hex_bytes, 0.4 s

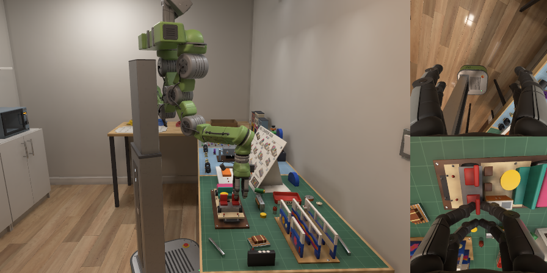R 148 515 1063, -2 100 -2, -2 2 100, 4, tips 18 -11 147, 18 9 147, -18 7 146, -18 -6 146. L -363 402 1972, 0 100 0, 91 0 41, 126, tips 18 74 147, 18 -74 147, -18 -74 147, -18 74 147. Base. Camera 1407, 0 24 97, 100 0 0

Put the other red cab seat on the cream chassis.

800800800800800800EC68007C180C80084B80E80083F80F8007C080F800800800800800800000800800800800800800800800800800800800800800800
